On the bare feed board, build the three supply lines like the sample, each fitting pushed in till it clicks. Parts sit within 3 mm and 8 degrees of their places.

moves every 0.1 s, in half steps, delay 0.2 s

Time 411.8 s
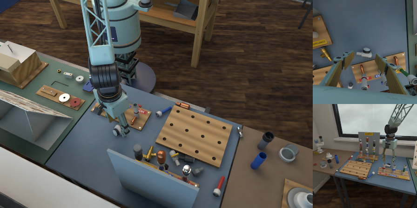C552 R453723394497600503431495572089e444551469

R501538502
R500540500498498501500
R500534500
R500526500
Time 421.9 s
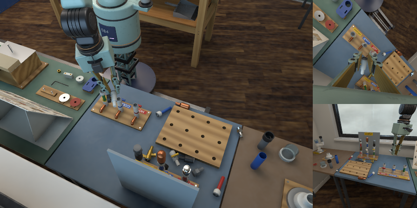C552 R450684417515599507598484515024e432519497

R507458533525540463500
R504464528525538463500
R504468528527538462500
R504474523527538462500
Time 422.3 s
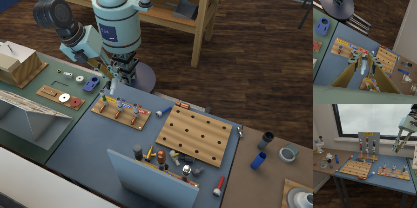C552 R452673425541590512590461481024e421516501

R501476518527538462500
R500480516527536462500
R499486514528536461500
R500492512527536459500
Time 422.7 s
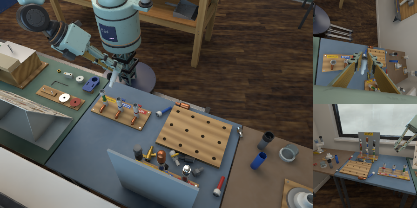C552 R453667431566574512568447449024e409518500

R498494508526534460500
R496500505527534462500
R495506503528534461500
R494510501528534461500
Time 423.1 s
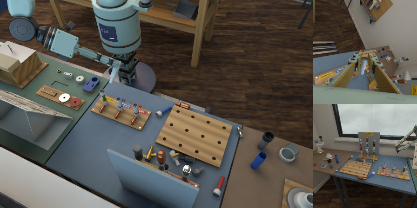C552 R453665433586552503536445425024e397524495

R492516498528534464500
R490524494528532464500
R489530493528532464500
R489542488529534465500
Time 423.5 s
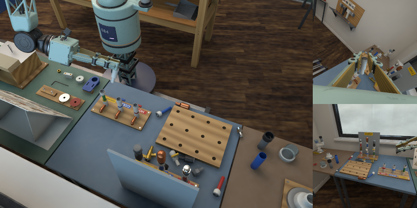C552 R452666433595530490505455411024e386534487

R489554485528534468500
R488566484527530471500
R488574484525526474500
R491568484518520483500
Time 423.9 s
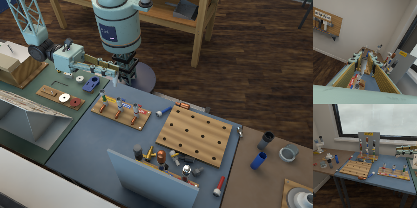C552 R450673432595509470473478406024e376552476

R496554489511512491500
R500532496
R499514498503502501500
R500504500
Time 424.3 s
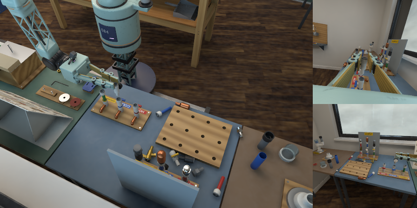C552 R448688428589499455455499411024e372572465

hold
R501500502
hold
hold
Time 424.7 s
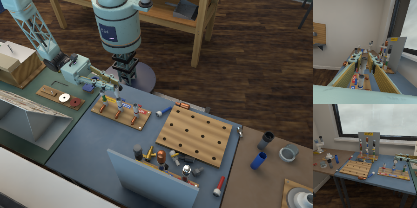C552 R447691427588500453453500412024e372573464

hold
R502508499498500501500
R503514498
R502516499498500501500
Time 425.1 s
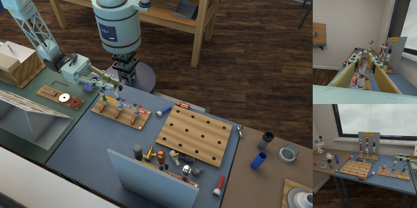C552 R448691428589500453453500411024e372573464

R500516500
R500516500501500502500
R500518500
R500518500
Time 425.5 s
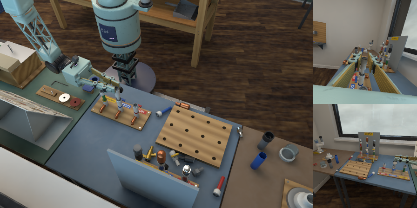C552 R448694427589500454454499411024e371577463

R499520498
R500520500501500502500
R500518500
R500516500503500505500
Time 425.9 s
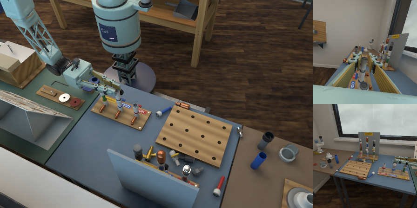C552 R448699427589500454454499411024e371580461

R502520499504500507500
R500522500
hold
hold
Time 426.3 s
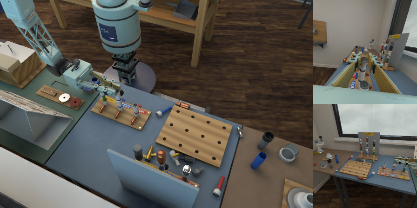C552 R448699427589500454454499411024e371581461

R500514500
R500508500502500503500
R500504500
R500498500500502500500
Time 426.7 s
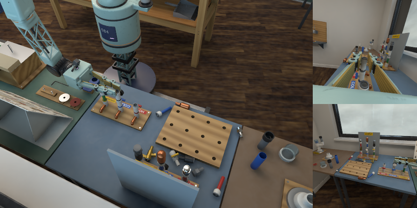C552 R448700427589500454454499411023e371582461

R500498500
hold
hold
R500498500500500500500
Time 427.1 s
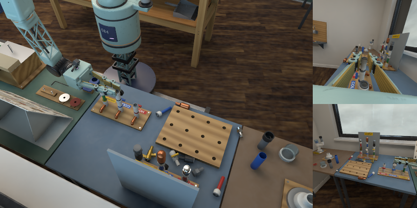C552 R448699427589500454454499411023e371581461

R499500498500500500514
hold
hold
hold
hold
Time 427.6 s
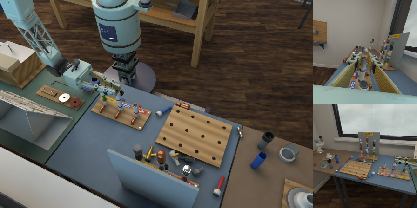C552 R448699427589500454454499411028e371581461

R495498503
R486494508
R469486518498500501500
R462476522496498505500
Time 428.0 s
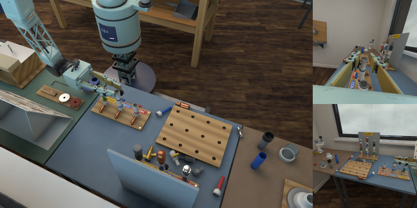C552 R448699427589500454454499411038e370581461

R491464512485490518500
R530458497475482533482
R555458487470476540500
R555462487468476541500
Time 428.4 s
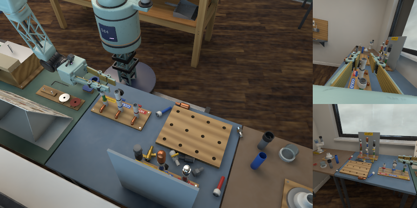C552 R442694431590503456456492410038e366574466

R554468485470474540500
R554470485470474540500
R553474479470472540500
R550478478472472539500
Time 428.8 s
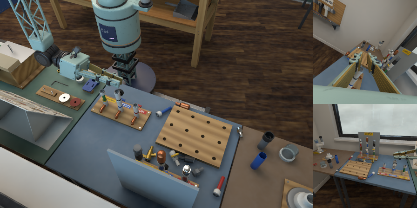C552 R454686428593521470480461410020e382553473

R549484472473470538500
R550490467476468539500
R553500456481466539500
R556508445482464538500
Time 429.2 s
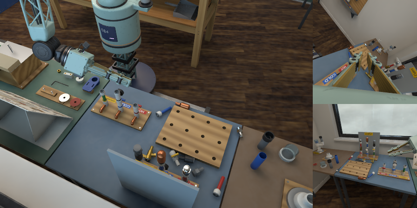C552 R465682423589542484513441420020e399537481

R562522435487464537500
R569534431490462538500
R577548429491462537500
R580556427493462536500
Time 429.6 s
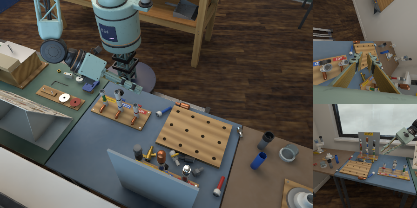C552 R477683412577564501550441437020e417534481

R583558427491462537500
R586556428489462536500
R587552427483464535500
R585550424479462533500
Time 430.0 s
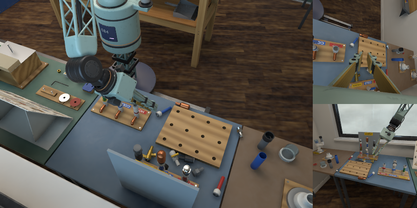C552 R493694396553583519581457461020e439548470

R583546423476460530500
R577544421474460527500
R569542419472458523500
R557546414472458520500
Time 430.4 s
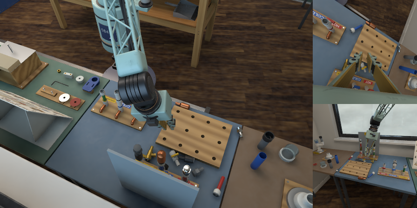C552 R511704379525595521597476493020e463568462

R537552419475460517500
R517558426479464512500
R499556443483472507500
R490554458487482505500
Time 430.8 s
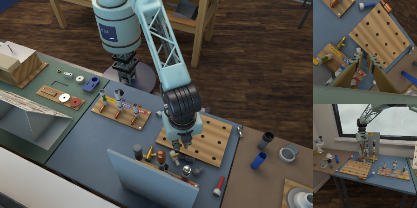C552 R523712361504599510596493526020e479590458

R486540476491490500500
R490530490496496500500
R492518498
R498508501497500499500
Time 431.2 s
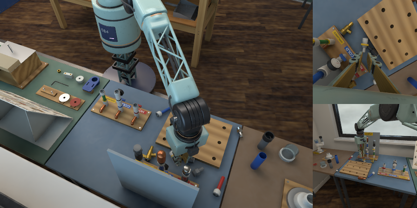C552 R523722351499600502591500542020e482602455

hold
R498500501
hold
hold
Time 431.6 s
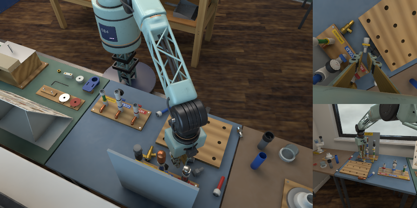C552 R522724351499600501591500542020e482602455

R498500501
R498502501
hold
hold
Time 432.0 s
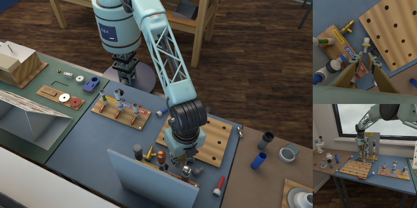C552 R522724351499600501591500542020e482601455

hold
R500512500
R500528500501500502500
R500540500
R500540500
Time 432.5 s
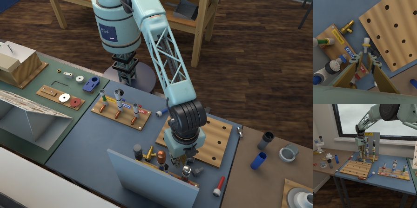C552 R522726351499600501591500542020e482602454

R499530498
R500526500
R500518500
R500508500
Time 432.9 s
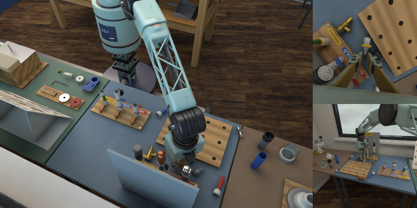C552 R522733351499600502591501542020e482608453

hold
hold
hold
R500500500500500500480
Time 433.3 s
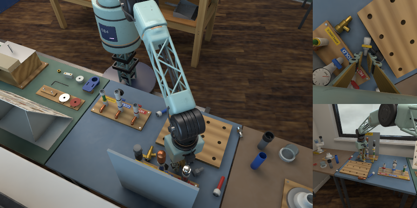C552 R522735351499600501591501542020e483609453

hold
hold
hold
hold
hold
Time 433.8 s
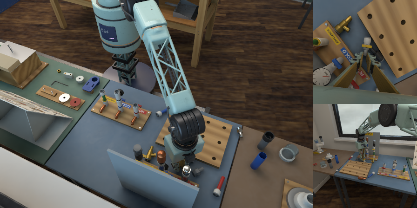C552 R522735351499600501591501542013e483609453

hold
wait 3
R502500499
hold
hold
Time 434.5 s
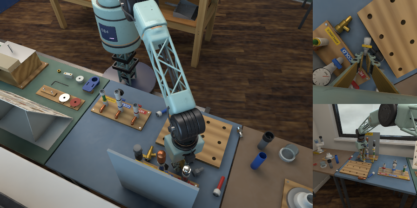C552 R522735351499600501591501542012e483609453

hold
R500492500
R500482500
R501456502502494499500
R504438507502484499500
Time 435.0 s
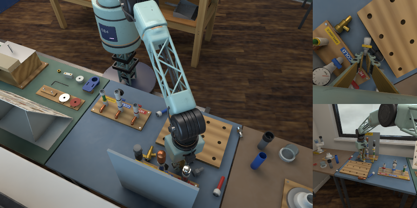C552 R522735351499600501591501542012e483609453

R512432525501468502500
R524442546501454502500
R529460559501446502500
R532474564503444501500
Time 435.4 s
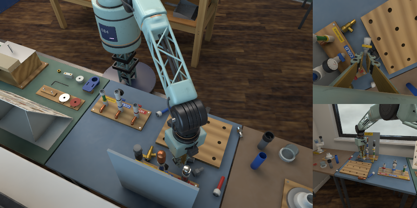C552 R523725352499600501587500550012e483599456

R534488568503446501500
R533498566503446501500
R534510564503446501500
R531522558503448501500
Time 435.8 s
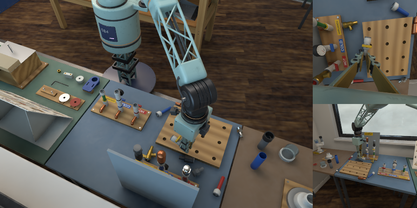C552 R530717367498600500556501583012e487582464

R523538549503452501500
R517546534503460501500
R508544518503476498500
R503532505502490499500
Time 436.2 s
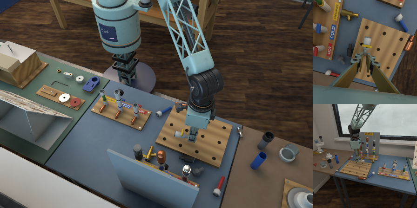C552 R536722379498600499520501598012e492576469

R500520500
R500512500500502500517
hold
hold
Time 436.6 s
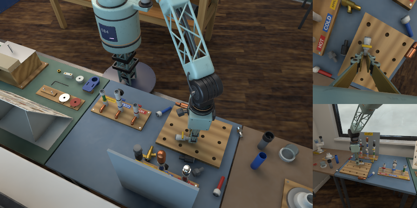C552 R537729382498600500508500600012e494580468

hold
hold
hold
hold
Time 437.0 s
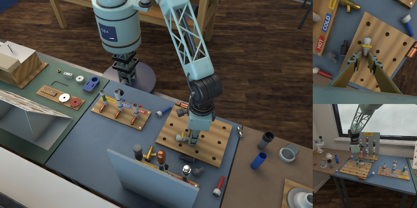C552 R538730382498600500509500600029e494580468

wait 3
R500490500
R500476500
R498448501499500494500
R496426500499498487512
R484418500499498478500
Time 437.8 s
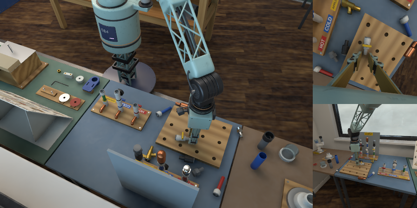C552 R538726382498600500509500600029e494578469

R475430500500500468500
R467448503499500462500
R463460503498500460500
R461472504498500460500
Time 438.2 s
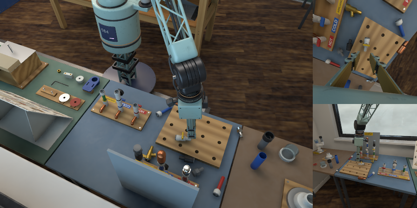C552 R534711382516599498509501600041e483563473

R458480503500500461500
R460490502500500461500
R459498501499500459500
R462508501498500460500
